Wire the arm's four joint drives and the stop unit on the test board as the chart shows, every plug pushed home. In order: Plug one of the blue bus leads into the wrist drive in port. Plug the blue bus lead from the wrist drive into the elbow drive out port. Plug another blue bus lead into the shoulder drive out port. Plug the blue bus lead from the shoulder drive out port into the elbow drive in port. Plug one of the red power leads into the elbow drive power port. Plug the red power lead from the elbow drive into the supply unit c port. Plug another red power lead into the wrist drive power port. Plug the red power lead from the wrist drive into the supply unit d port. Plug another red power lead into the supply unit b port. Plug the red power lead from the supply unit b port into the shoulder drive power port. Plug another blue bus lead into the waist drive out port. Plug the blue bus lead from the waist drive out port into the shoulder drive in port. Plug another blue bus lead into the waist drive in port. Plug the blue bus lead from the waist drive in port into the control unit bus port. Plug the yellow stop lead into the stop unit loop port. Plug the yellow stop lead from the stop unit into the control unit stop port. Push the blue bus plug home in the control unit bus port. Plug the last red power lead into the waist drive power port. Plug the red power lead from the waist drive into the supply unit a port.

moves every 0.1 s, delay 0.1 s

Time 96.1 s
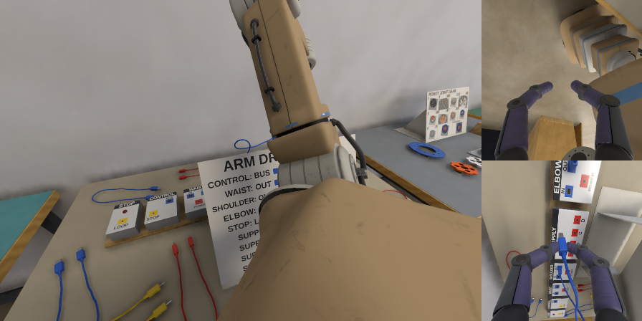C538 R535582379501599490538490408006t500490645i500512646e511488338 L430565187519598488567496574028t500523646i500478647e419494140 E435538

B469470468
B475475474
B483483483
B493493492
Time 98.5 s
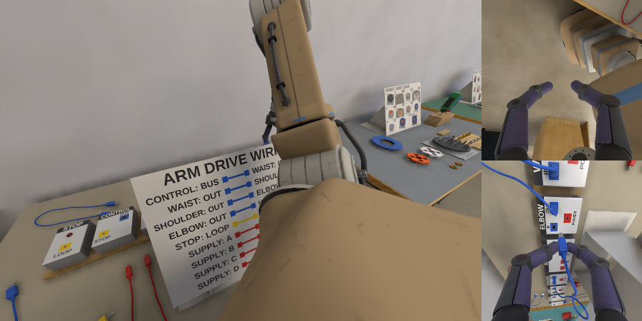C538 R526589378484596477545487411006t500490645i500512646e518491343 L429565188519598488567496574028t500523646i500478647e418494141 E435538

R490524498497498506500
R496513498
R500503498500500501500
hold
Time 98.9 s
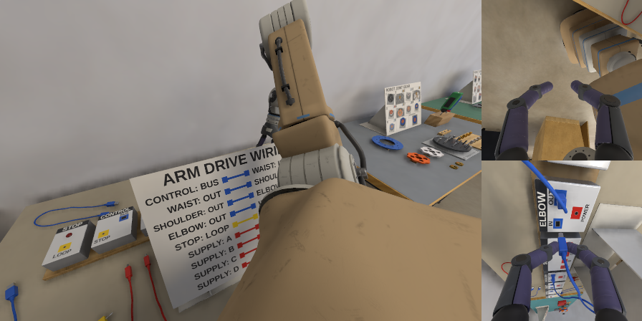C538 R521598377478593472548486414006t500490645i500512646e523499350 L429565187519597488567496574028t500523646i500478647e418495140 E435538

hold
hold
hold
hold
hold
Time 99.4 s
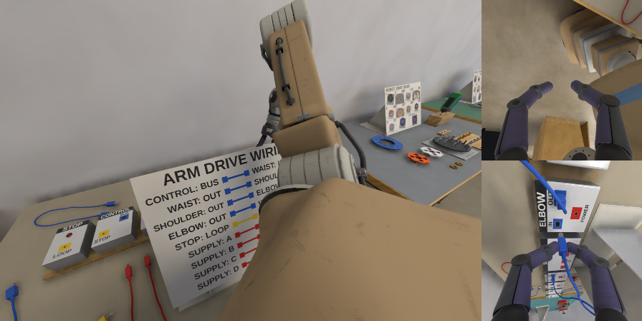C538 R522598377477593472548486414006t500490645i500512646e523499350 L429565188519598488567496574028t500523646i500478647e418494141 E435538

hold
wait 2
R501507499501501500500
R501515499502501500500
R500515498502501501500
